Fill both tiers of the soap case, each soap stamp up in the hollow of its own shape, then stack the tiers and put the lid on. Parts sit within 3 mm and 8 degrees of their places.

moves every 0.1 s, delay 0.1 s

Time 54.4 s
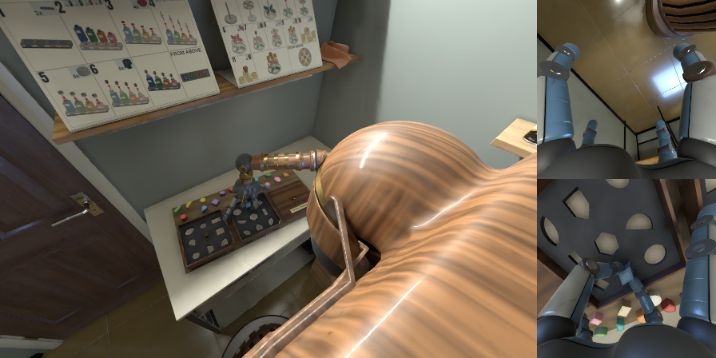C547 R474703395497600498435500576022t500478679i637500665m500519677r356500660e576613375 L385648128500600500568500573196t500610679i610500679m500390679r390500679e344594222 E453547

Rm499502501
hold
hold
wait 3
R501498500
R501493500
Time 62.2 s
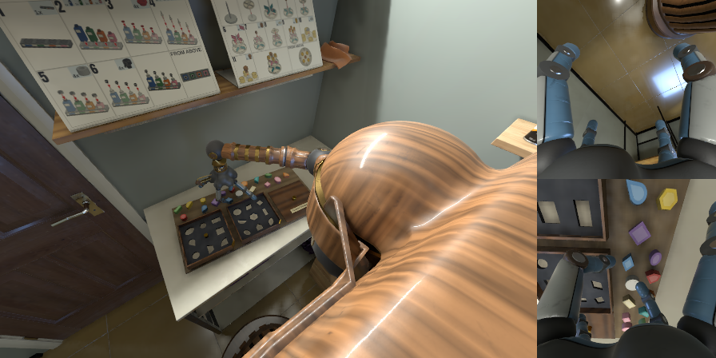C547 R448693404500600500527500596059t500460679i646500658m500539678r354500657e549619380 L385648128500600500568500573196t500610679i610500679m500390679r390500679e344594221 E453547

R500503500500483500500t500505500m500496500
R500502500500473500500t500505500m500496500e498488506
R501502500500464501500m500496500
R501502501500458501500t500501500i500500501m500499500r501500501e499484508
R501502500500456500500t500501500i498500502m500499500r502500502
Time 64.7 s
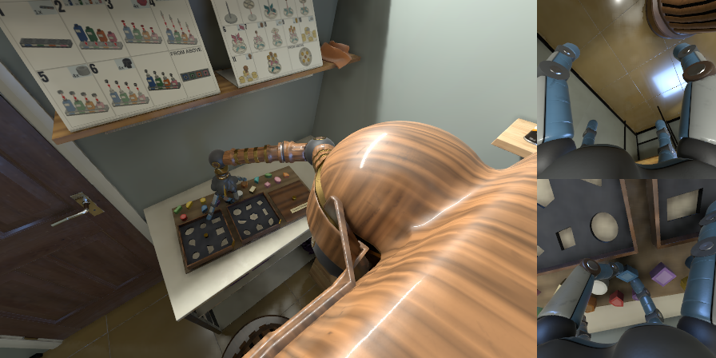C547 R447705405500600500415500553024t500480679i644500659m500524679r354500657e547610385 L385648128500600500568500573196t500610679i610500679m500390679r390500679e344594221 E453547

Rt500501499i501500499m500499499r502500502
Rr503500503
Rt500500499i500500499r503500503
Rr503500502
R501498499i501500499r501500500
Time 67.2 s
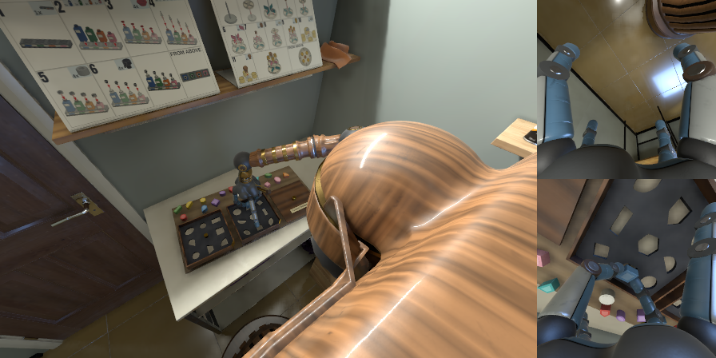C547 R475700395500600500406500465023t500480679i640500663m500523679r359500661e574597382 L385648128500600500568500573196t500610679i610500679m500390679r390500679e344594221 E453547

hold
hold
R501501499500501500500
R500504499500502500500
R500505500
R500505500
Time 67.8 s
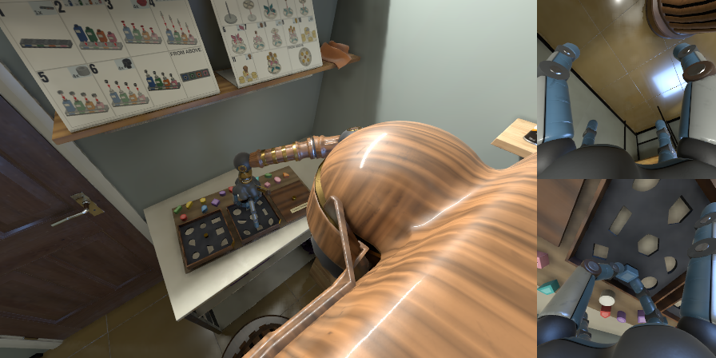C547 R474701395500600500406500467023t500480679i640500663m500523679r359500661e573598382 L385648128500600500568500573196t500610679i610500679m500390679r390500679e344594221 E453547

R501504499
R501504499
hold
hold
hold
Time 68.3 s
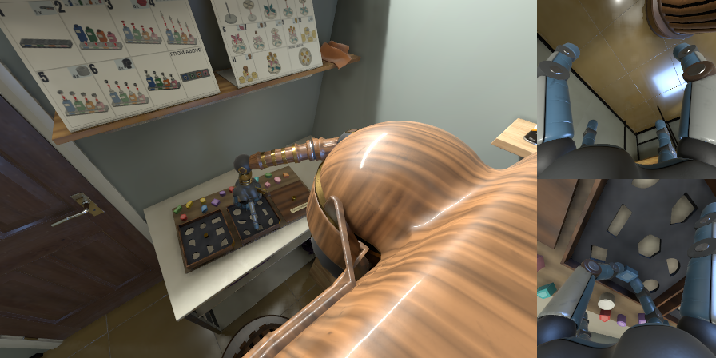C547 R474704395500600500406500467023t500480679i640500663m500523679r359500661e573600382 L385648128500600500568500573196t500610679i610500679m500390679r390500679e344594221 E453547

Ri502500499m500499500
R501500499500499500500t500501500i501500500m500499500
R501499499t500499500m500501500
R501496499t500498500m500502500
R501486499t500497500m500503500
R500477500t500495500m500504500r499500500
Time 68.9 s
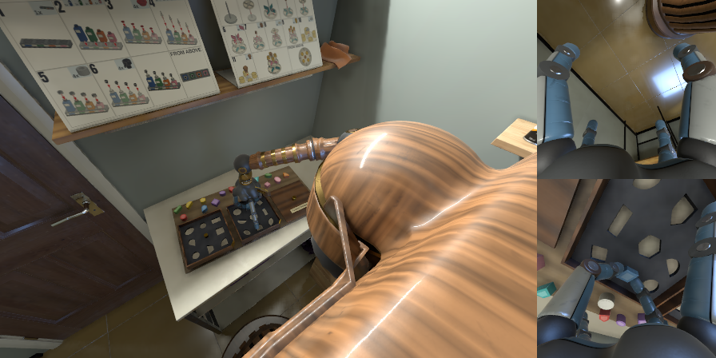C547 R474703395500600500406500466025t500479679i640500663m500524679r359500661e573599382 L385648128500600500568500573196t500610679i610500679m500390679r390500679e344594221 E453547

R499477505t500490500i504500497m500509500r497500498
R498483511500501500500t500487500i505500496m500512500r497500498
R494490524500503500500i505500496m500508500r498500498e488492507
R491496537500505500500i503500497
R488499551500507500500i502500498
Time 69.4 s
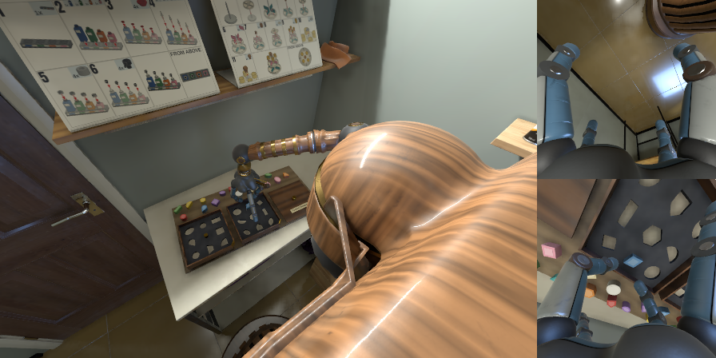C547 R472693403500600500405500469052t500464679i644500659m500536679r356500659e570594385 L385648128500600500568500573196t500610679i610500679m500390679r390500679e344594222 E453547

R486499559500508500500r499500499
R488499553501507500500e470500509
R491501542501505500500e474499507
R494506528502503501500
R497511515502502501500
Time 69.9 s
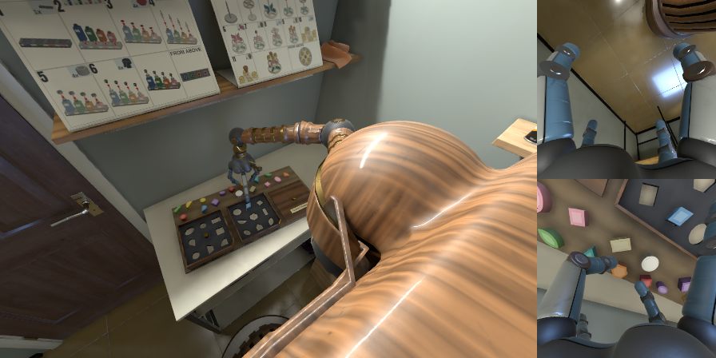C547 R467694429500600499402500480053t500464679i645500658m500536679r354500658e558594388 L385647128500600500568500573196t500610679i610500679m500390679r390500679e344594221 E453547

R499509506
R501505501
R501502499
hold
hold
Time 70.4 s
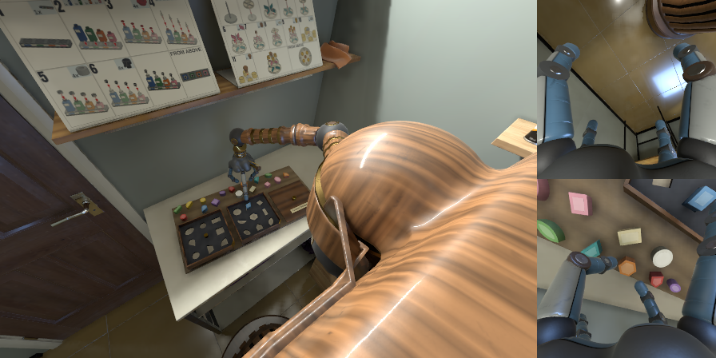C547 R465698433500600500402500482053t500464679i645500658m500536679r354500658e555597388 L385647128500600500568500573196t500610679i610500679m500390679r390500679e344594221 E453547

R500510498t500503500m500497500
R501519498t500506500m500495500
R501516499m500495500
R501508500t500506500m500495500
R500503499t500505500m500495500
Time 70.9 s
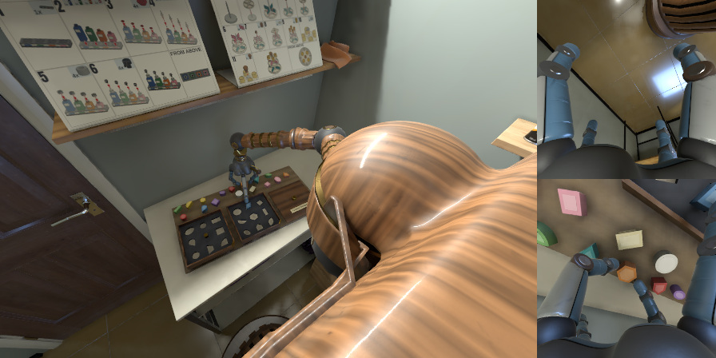C547 R465704433500600500402500482043t500469679i645500658m500532679r354500658e554601387 L385647128500600500568500573196t500610679i610500679m500390679r390500679e344594221 E453547

Rt500506500m500495500
Rt500506500m500494500
Rt500501499m500498499
Ri499500501r501500501
R501500499i498500502m500498498r503500502
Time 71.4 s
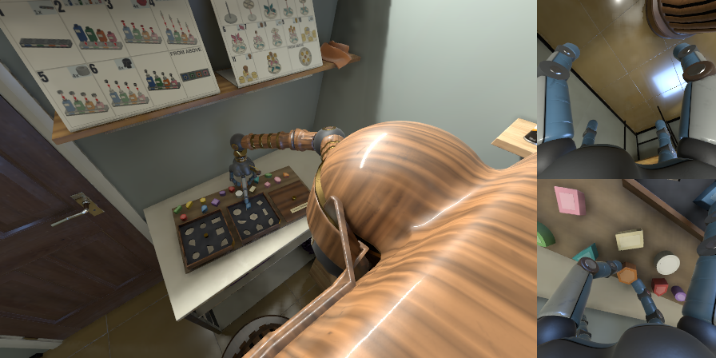C547 R465705433499600500402500482034t500475680i645500658m500528680r354500658e554601387 L385647128500600500568500573196t500610679i610500679m500390679r390500679e344594221 E453547

Rt500502499i497500503r503500503
Ri498500502
R500497499i499500500r502500501
R500491499r501500500e496493503
R501484499t500501500r500500499
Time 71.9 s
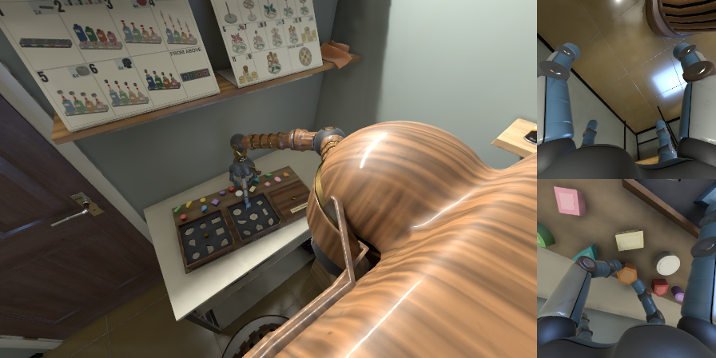C547 R465705433499600500402500482034t500474679i643500661m500528679r358500661e554601387 L385647128500600500568500573196t500610679i610500679m500390679r390500679e344594221 E453547

R501477499r499500500
R501473499
R502476495
R503484490r500500499
R506490480499499500500e509493500
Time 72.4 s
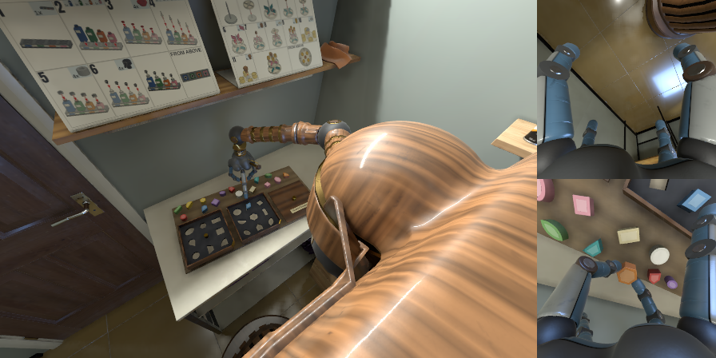C547 R466694432499600501402499482034t500474679i638500665m500528679r357500661e557595388 L385648128500600500568500573196t500610679i610500679m500390679r390500679e344594221 E453547

R510493470499498500500
R513496459500497500500
R516498452500496499500
R516499449499496500500e522501492
R516500449499496500500e521500492
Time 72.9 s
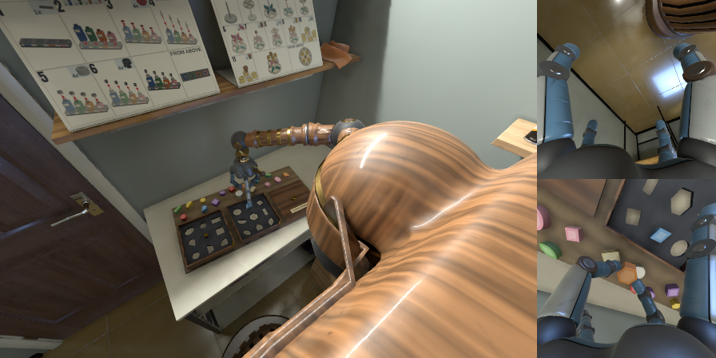C547 R471690414500600501403500478034t500474679i638500665m500528679r362500664e569593385 L385647128500600500568500573196t500610679i610500679m500390679r390500679e344594221 E453547

R516500449499496500500e519500492
R516500450499496499500
R514502457499497499500
R511504466499498500500
R507508477499498500500
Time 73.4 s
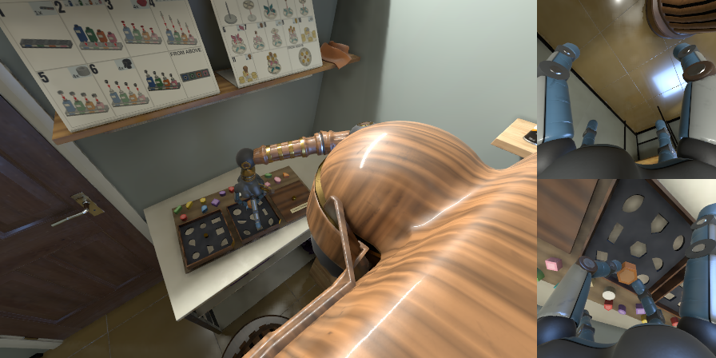C547 R479691388500600501404500471034t500474679i638500665m500528679r362500664e580593380 L385648128500600500568500573196t500610679i610500679m500390679r390500679e344594221 E453547

R504511487
R502514494
R501514498499500500500
R501511499
R501508499
